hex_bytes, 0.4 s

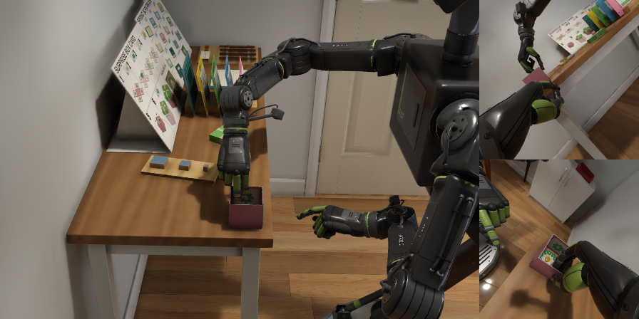R 15 764 1110, -1 100 6, -1 6 -100, 9, tips 15 35 124, 24 59 125, 6 59 124, -10 43 57, -22 41 51. L 211 872 1070, -49 85 21, 79 53 -32, 0, tips 33 -78 95, 29 -110 121, 5 -40 64, -10 -38 58, -22 -37 55. Base. Camera 1626, 1 52 85, 100 -2 0

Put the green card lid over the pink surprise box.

800800800800800800C228008008007F37EB7FE8017FA80C8017F783A8067FE82C800800800800800800FFF800800800800800800800800800800800800800800800800800800
